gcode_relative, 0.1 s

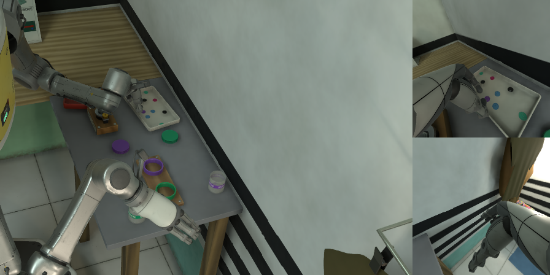R 569 -241 1014, 32 38 -87, 77 -64 0, 104, tips 9 -10 133, 25 112 135, 7 113 135, -11 113 131. L 473 405 843, 35 2 -93, 7 -100 1, 7, tips 17 -34 123, 18 -67 124, 7 -47 80, -11 -43 71. Camera 455 -1177 2162, 12 73 -67, 99 -6 12

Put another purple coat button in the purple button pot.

T1 G91 G1 X0.0 Y0.1 Z0.0
T2 G91 G1 X0.0 Y0.8 Z-0.6 A0.0 B0.0 C0.0 S6.5
